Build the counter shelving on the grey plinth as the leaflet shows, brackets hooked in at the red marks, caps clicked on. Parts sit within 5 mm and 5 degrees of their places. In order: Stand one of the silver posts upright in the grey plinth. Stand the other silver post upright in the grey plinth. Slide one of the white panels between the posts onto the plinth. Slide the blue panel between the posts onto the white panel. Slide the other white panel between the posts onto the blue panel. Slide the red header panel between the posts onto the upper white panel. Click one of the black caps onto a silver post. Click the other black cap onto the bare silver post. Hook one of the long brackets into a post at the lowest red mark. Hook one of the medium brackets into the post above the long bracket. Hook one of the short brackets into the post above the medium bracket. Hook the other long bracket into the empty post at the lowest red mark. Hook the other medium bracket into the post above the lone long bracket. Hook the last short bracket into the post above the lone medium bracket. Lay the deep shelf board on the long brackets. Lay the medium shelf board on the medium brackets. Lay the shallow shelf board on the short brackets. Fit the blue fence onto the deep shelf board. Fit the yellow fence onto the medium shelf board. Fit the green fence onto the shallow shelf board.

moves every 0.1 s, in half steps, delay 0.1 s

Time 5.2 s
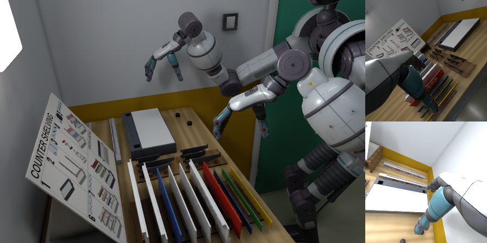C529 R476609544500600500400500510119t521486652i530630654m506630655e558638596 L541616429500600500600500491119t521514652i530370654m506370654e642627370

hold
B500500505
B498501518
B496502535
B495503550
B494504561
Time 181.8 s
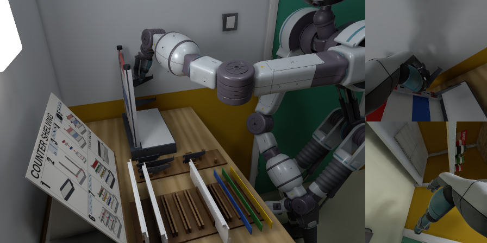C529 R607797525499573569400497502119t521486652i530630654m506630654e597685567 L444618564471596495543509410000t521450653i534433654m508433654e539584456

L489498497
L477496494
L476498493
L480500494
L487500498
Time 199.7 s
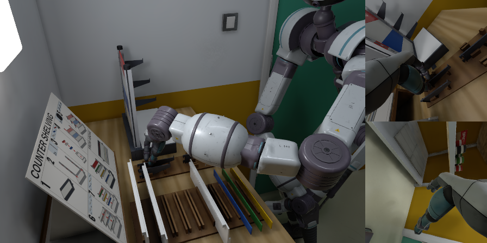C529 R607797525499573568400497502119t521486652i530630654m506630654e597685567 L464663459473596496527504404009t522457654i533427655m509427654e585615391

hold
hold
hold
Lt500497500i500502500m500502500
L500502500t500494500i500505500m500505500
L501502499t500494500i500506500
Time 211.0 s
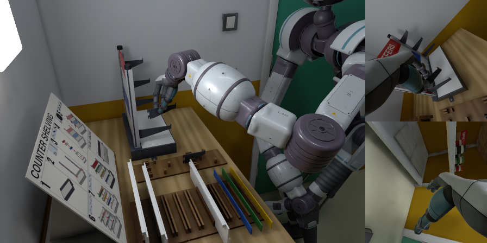C529 R607797525499573568400497502119t521486652i530630654m506630654e597685567 L472619492468594494542509410000t522451652i534434654m510433653e574599395

L463498502
L476504493501500501500
hold
hold
hold
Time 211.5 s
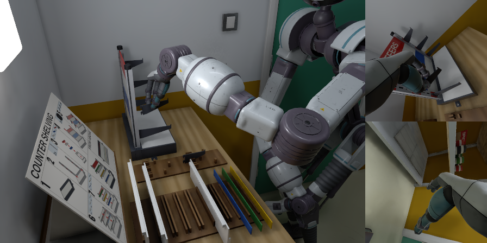C529 R607797525499573569400497502119t521486652i530630654m506630654e597685567 L466619493468595494543509410000t522451652i534434654m510433653e571599397

L487496496500498500500
L475496494501496499500
L473496493501496499500
L479498495
L487498501
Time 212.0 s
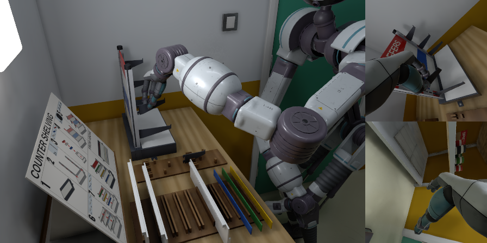C529 R607797525499573568400497502119t521486652i530630654m506630654e597685567 L462618491469595494546509411000t522451652i534434654m510433653e569599399

L496500504
L497500506
L497500506
L496500507
L497500506499502501500
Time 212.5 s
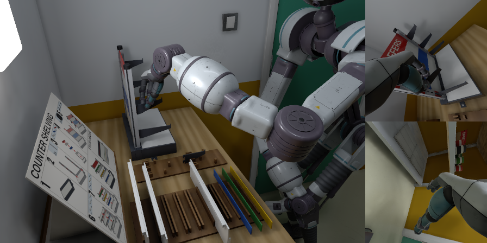C529 R607797525499573569400497502119t521486652i530630654m506630654e597685567 L460618492469595494546509412000t522451652i534434655m510433653e568599401

L499500496499512501500
L500498486500522500500
L499500479501524499500
L499502479500524500500
L500508486500516500500
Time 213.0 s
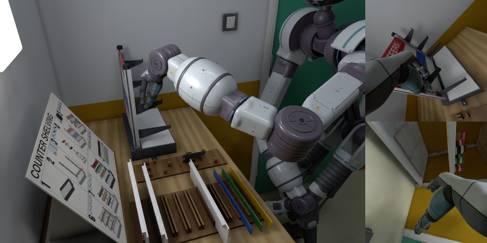C529 R607797525499573568400497502119t521486652i530630654m506630654e597685567 L460618490468595498532509406000t522451652i534434655m510433653e568600400

L501512496e503500497
L506516500
L511512503
L510510502
hold
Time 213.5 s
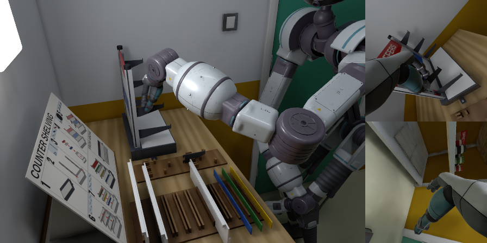C529 R607797525499573568400497502119t521486652i530630654m506630654e597684567 L461621489467595500527509404000t522451652i534434655m510433653e570601399

L501506501
hold
Lt503478491i497512495m498509496
L501502501t501492498i499504499m499503499
L501500501t500501500i500499500m501500500
L501500501m501499500
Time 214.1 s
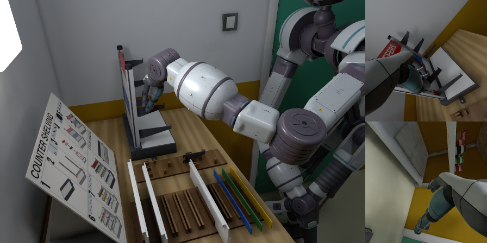C529 R607797525499573568400497502119t521486652i530630654m506630654e597684567 L462621489468595500527509404000t521452653i534433655m509432654e570601399

L501496501i500499500
L507480502t501500500i500499500m500499500
L511466503t501502499i500497499m500497499
L511460503t500505500i500493500m500494500
L511464503t500505500i500494500m500495500
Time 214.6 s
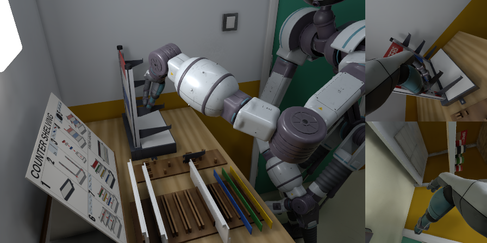C529 R607797525499573568400497502119t521486652i530630654m506630654e597684567 L464615490468595500527509404006t522455652i534429654m510428653e569598399

L507480502t500503501i500497500m499497501
hold
hold
hold
L517488495t500499500i500501500m500501500
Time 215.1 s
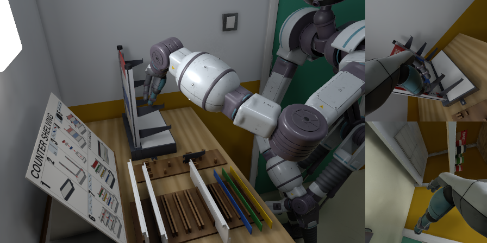C529 R607797525499573568400497502119t521486652i530630654m506630654e597684567 L464612490468595500527509404012t521458653i534426654m509425654e569597399

L536480485501502499500t500496500
L556480474503502497500t501488497i499505499m500505498e536492460
L570494466503502497500t500499500i500501500m500501500
L573520460t500504501
L569548459500502497500
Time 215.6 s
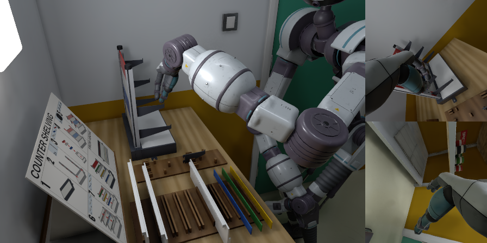C529 R607797525499573568400497502119t521486652i530630654m506630654e597685567 L480610483469595502526510404006t522454653i533428654m509427654e581597388

L563566461
L556574466500502497500
L553580471e564522463
L551582475
L548584481
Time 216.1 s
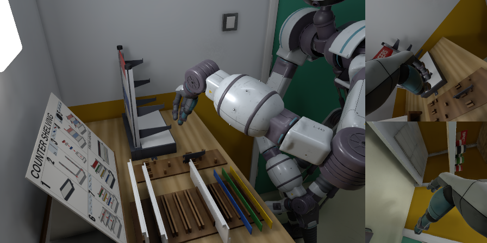C529 R607797525499573568400497502119t521486652i530630654m506630654e597685567 L495631474470595502525510404009t521457653i534428654m509427654e599605377

L545586487499500499500
L540582489
L535574493
L528558495
L518542496e518502493
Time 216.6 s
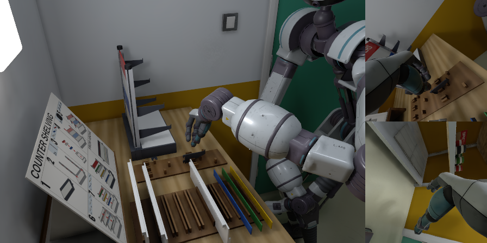C529 R607797525499573568400497502119t521486652i530630654m506630654e597685567 L506651472470595501525509404009t522457653i534428654m509427654e611611373

L510520499e510498496
L503504500500498500500
hold
L500500500
L500504500
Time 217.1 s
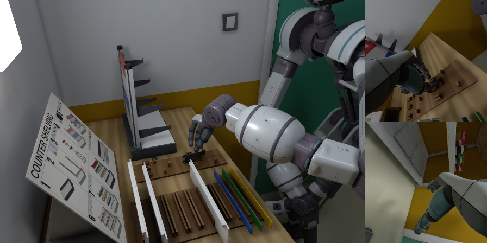C529 R607797525499573568400497502119t521486652i530630654m506630654e597684567 L507654472470595501526509404009t522457653i534428654m509427654e613611372

L501520501
L500538503499498501500
L500546503
L501540501
L501522499
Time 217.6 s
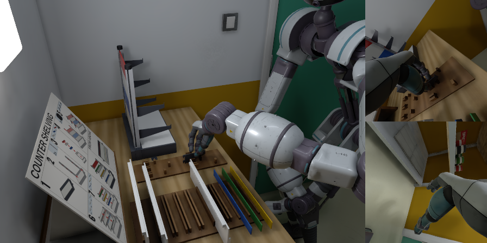C529 R607797525499573568400497502119t521486652i530630654m506630654e597684567 L507663472470595500527509404009t522457653i534428654m509427654e613614373

hold
L500500500
hold
Lt500497500i500501500m500501500
Lt500494500i500504500m500504500
L500502500
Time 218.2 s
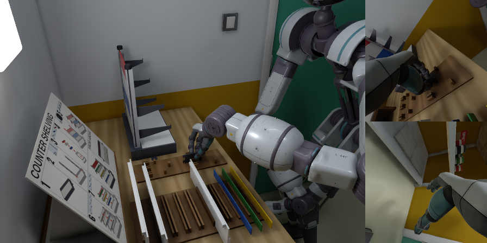C529 R607797525499573568400497502119t521486652i530630654m506630654e597684567 L508664472470595500527509404007t522455654i534428654m509428654e614615373

Lt500494500i500504500m500504500
L500502500t500500499i500504500m500504500
Lt500498499i500501500m501500500
Lt501486495i499505498m500504497
Lt503474490i498510496m499509495
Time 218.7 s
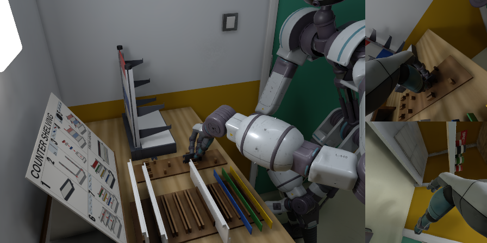C529 R607797525499573568400497502119t521486652i530630654m506630654e597684567 L508664472470595500527509404000t521453653i534432655m509431654e614615373

L500498500t504467485i497514493m498514492
L500478500t504468486m498514493
L499452501
L497424503e486470494
L494408508500498500500t504470487i496515494e477464497
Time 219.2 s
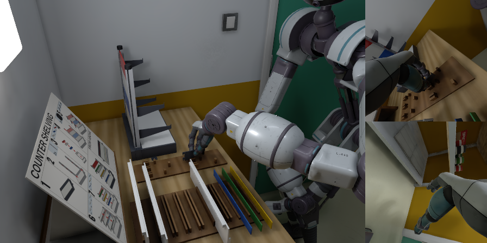C529 R607797525499573569400497502119t521486652i530630654m506630654e597685567 L507657472470595500527509404000t521449653i534432654m508432654e612611373

L480402517499494501500
L467404526499490501500
L458408532500488500500
L453410535500490500500
L447412535500492500500e429468533
